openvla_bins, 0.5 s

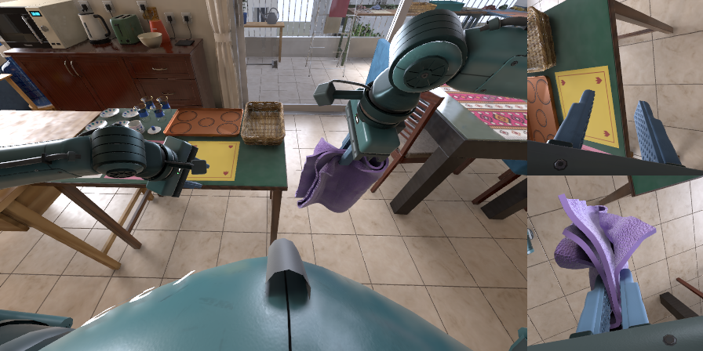R 166 -40 397, -3 44 90, 6 -90 44, 11. L -159 -2 484, 25 16 96, -35 93 -6, 42. Base. Head 5 48. Camera 1391, 0 -67 -74

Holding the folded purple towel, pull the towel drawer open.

128 128 128 128 128 128 14 128 128 128 128 128 128 98 124 166 129 128 128
